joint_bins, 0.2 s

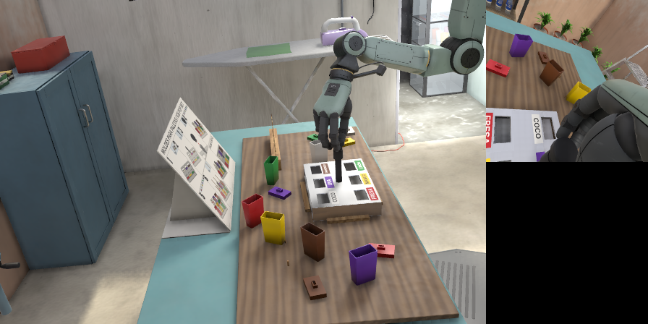R joints -34 0 110 24 -81 -39, 399 329 182, -1 -1 -100, 26 97 -1, 29, tips 19 33 148, 30 81 150, 8 80 149, -13 49 72. Torso joints 827. Base. Camera 102 1487 724, 41 -80 -44, -91 -40 -12

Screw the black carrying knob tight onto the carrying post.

115 119 138 95 144 184 31 128 129 128 128 128 128 128 128 128 128 128 127 128 128 128 128
